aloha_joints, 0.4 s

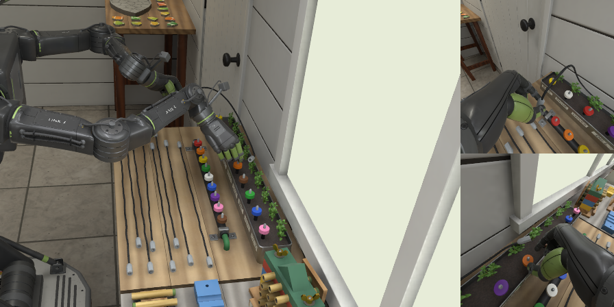R joints 81 17 -76 61 34 -86 118, 711 -162 119, 41 18 -89, 39 -92 -1, 16, tips 15 26 124, 15 68 125, 7 44 74, -10 40 66, -22 39 60. L joints 87 25 -87 102 37 -100 150, 591 90 167, 57 -29 -77, -42 -91 2, 2, tips 15 -35 124, 16 -60 125, 6 -45 63, -10 -43 56, -22 -42 51. Torso joints 392. Base. Camera 342 -1418 936, 23 82 -53, 97 -22 9
[1.525, 0.440, -1.510, 1.782, 0.650, -1.748, 2.615, 0.02, 0.015, -0.035, 0.124, 0.016, -0.060, 0.125, 0.006, -0.045, 0.063, -0.010, -0.043, 0.056, -0.022, -0.042, 0.051, 1.415, 0.288, -1.335, 1.065, 0.590, -1.500, 2.067, 0.16, 0.015, 0.026, 0.124, 0.015, 0.068, 0.125, 0.007, 0.044, 0.074, -0.010, 0.040, 0.066, -0.022, 0.039, 0.060, 0.392, 0.000, 0.000, 0.000]

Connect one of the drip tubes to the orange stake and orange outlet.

[1.525, 0.441, -1.510, 1.783, 0.650, -1.748, 2.615, 0.00, 0.015, -0.042, 0.122, 0.017, -0.053, 0.123, 0.006, -0.045, 0.063, -0.010, -0.044, 0.056, -0.021, -0.042, 0.051, 1.475, 0.265, -1.384, 1.049, 0.579, -1.520, 1.888, 0.00, 0.016, 0.033, 0.122, 0.016, 0.060, 0.123, 0.007, 0.044, 0.073, -0.010, 0.040, 0.065, -0.021, 0.039, 0.059, 0.392, 0.000, 0.000, 0.000]
